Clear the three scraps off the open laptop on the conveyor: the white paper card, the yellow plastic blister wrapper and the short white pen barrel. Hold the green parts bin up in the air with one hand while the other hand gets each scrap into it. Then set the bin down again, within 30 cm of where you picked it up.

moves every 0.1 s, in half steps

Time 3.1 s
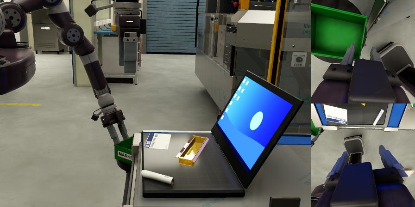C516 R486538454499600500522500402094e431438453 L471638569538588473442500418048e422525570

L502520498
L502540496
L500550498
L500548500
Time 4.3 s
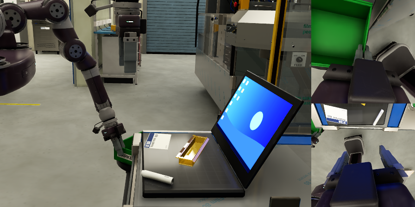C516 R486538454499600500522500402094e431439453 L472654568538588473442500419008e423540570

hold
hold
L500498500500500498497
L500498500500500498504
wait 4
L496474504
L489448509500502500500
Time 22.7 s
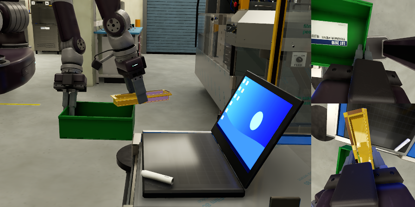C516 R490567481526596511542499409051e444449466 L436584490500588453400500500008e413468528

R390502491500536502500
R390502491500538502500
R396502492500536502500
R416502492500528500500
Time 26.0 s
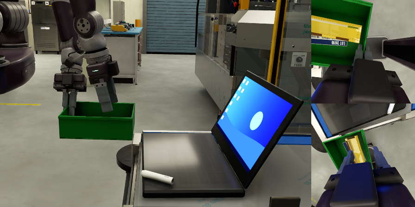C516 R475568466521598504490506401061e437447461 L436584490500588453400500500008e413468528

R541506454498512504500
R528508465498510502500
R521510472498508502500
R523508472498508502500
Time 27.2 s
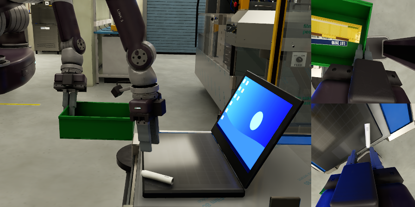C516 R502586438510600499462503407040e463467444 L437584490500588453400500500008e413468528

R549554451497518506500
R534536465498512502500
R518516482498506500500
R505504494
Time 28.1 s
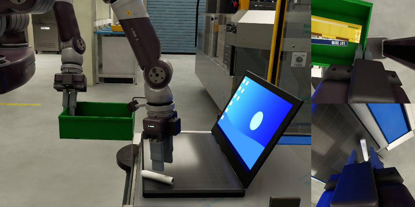C516 R510595430506600497454500411040e468479439 L437584490500588453400500500008e413468528

R498534498
R498544498
R498540498
R498524500
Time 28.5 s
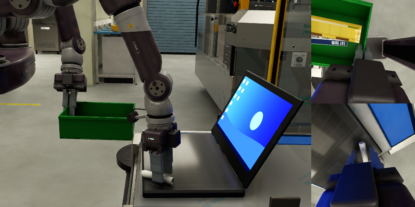C516 R510602430506600497454500411040e471486438 L437584490500588453400500500008e413468528

hold
hold
R498496502500500500475
R498498502
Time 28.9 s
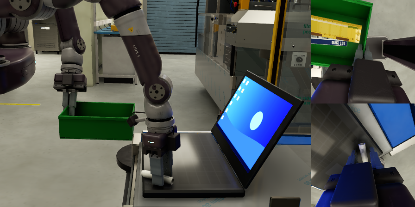C516 R510604430506600497454500411040e471487438 L436584490500588453400500500008e413468528

hold
hold
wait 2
R496476502
R493450505
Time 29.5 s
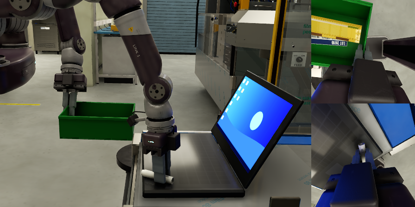C516 R510604430506600497454500411017e470485438 L436584490500588453400500500008e413468528

R482428520500496500500 L498498502498500498500
R464422539500490500500
R450424555500484500500
R442432563500482502500
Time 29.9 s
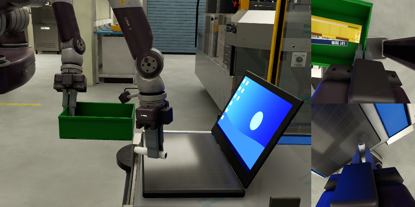C516 R504588436507600497460500409017e465470443 L436584490500588453400500500008e413468528

R439438566502482502500
R441438570502482502500
R444444575502480504500
R446450581500480504500
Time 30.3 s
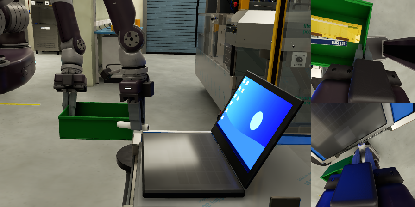C516 R492576451506600498472500404017e455457452 L436584490500588453400500500008e413468528

R451458590500480502500
R456466594502480502500
R462476599502480504500
R468484603502480504500
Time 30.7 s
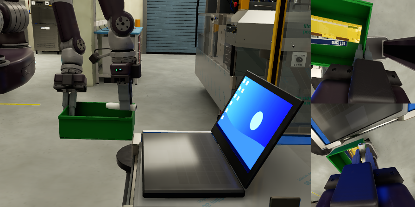C516 R484569467506600499484500401017e448450463 L436584490500588453400500500008e413468528

R473492606502480502500
R476496602502482502500
R480498584502486502500
R486498563502490500500
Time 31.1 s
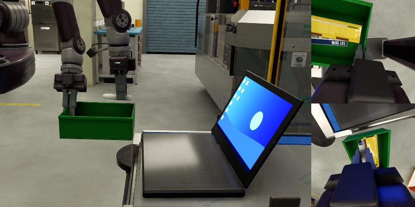C516 R479568489504600499498499400017e444450475 L436584491500588453400500500008e413468528

R493500533502494500500
R497500512
hold
hold
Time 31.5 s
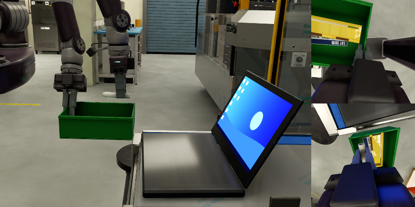C516 R479568494504600500501500400017e444451477 L436584491500588453400500500008e413468528

hold
R498518498
R498540496
R498564496
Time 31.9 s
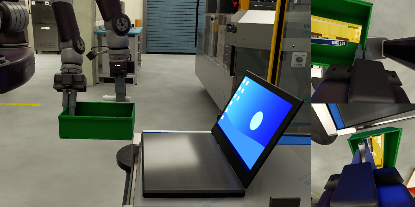C516 R479572493504600500501500400017e446454478 L436584491500588453400500500008e413468528

R500576498
R500570498
R498552500
R496538500 L498496500
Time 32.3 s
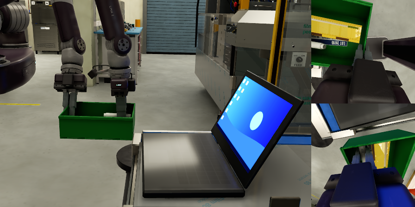C516 R479586493503600500501500400017e453464482 L437584491500588453400500500008e413468528

R496528500500500498507
R498514500
hold
hold
R498498500
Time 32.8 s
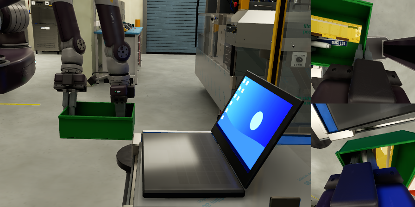C516 R479590493504600500501500400024e455467483 L436584491500588453400500500008e413468528

hold
hold
R498474500
R498448500
R498416498
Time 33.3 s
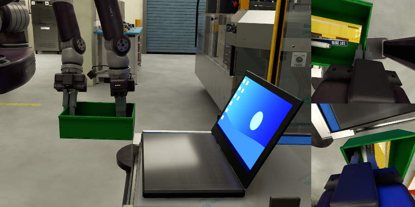C516 R479585493504600500501500400024e453463481 L437584491500588453400500500008e413468528

R497402490500504502500 L498498502
R494416455500514502500 L497500514500498498500
R494446419500526500500 L495502534500492498500
R492470395500534500500 L492508561500486498500
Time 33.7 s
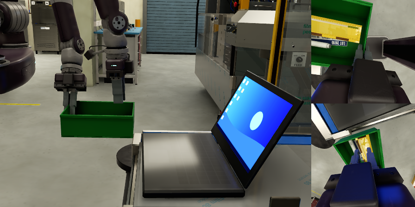C516 R478569482504600500488501401024e445450472 L436584495502588452400500496008e412468530

R491482387500536502540 L487514587500482498500
R491486385498536502540 L486516603500478500500
R491486389498536500540e496492461 L483516609502476500500e500504562
R491488407498530500530e493488447 L483518611502476500500e508504563
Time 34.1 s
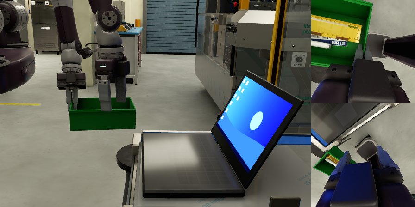C516 R476566459504600499464501407093e443446458 L434587516510588453402500480008e410470542

R493490427498522500500e494494459 L485518611502476500500
R496494459498512500500e496498478 L483518611502476500500
Re501500492 L483518611502476500500
R498498498 L485520611502476500500
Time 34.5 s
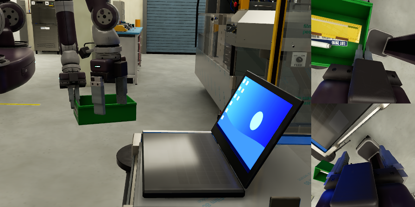C516 R476565452504600499457501410094e442445452 L431591539517587455407499464008e410472558

L489520611504476498500
L495528610504474498500
L506538605502472500500
L525552593502472500500
